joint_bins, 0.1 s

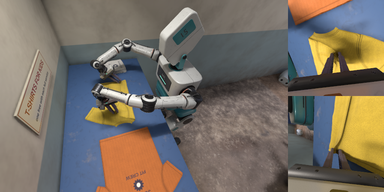R joints 105 31 -121 63 -47 111 -59, 424 -262 31, -64 4 -76, 76 -5 -65, 20. L joints 101 0 -107 42 121 -101 -54, 522 50 30, -30 2 -95, 95 -6 -30, 20. Torso joints 206. Base. Camera 564 619 858, -27 -60 -76, -94 33 8

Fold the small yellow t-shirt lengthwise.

129 128 129 127 126 126 127 39 128 128 128 129 126 131 128 40 128 128 128 128
